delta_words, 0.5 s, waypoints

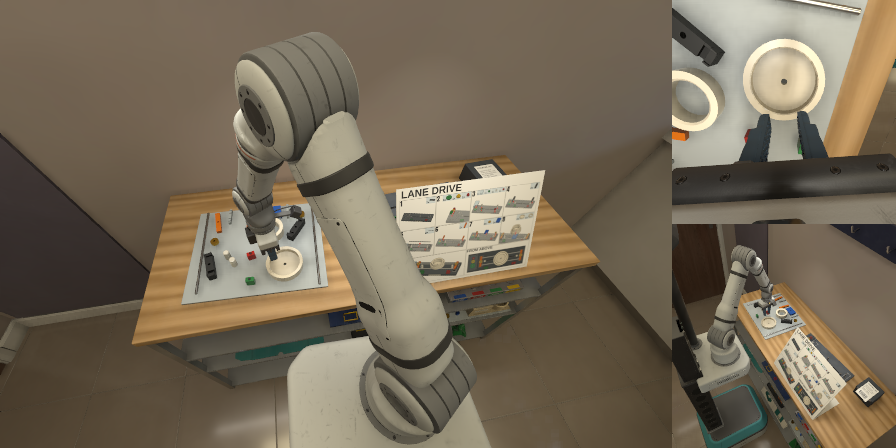R -182 663 428, 0 100 1, 36 0 -93, 28. Base. Head -9 52. Camera 763, 0 78 62, 100 0 0

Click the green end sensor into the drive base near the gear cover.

R left 68 down 21 near 52 cw 14 B500500500 E499500
